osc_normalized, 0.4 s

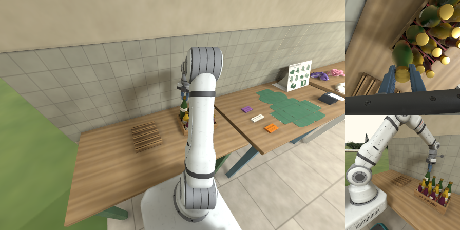R 593 -226 259, 0 0 -100, -81 -59 0, 24. Base. Camera -1 119 769, 65 -27 -71, -39 -92 0

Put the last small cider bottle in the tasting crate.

[0.002, 0.002, -0.267, -0.013, 0.005, 0.000, 0.99, 0.000, 0.000, 0.000]
